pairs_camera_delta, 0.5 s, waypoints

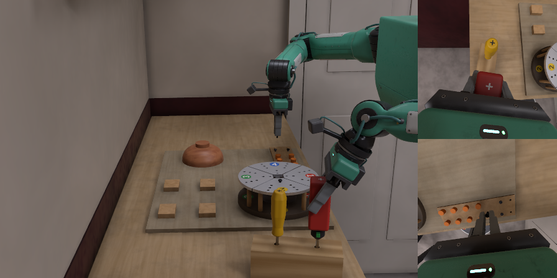R 232 -26 1691, 1 95 32, 0 -32 95, 10. L 218 129 1031, -47 80 37, 19 -31 93, 42. Base. Camera 635, -2 -95 -32

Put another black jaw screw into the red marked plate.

R: position x=-1 y=+34 z=-177 rotation rx=-0.4 ry=+0.0 rz=-0.1 grip=-10 | L: position x=+0 y=+0 z=+0 rotation rx=+0.4 ry=+0.0 rz=-0.1 grip=-10 | base forward=+0 left=+0 turn_left=+0.0
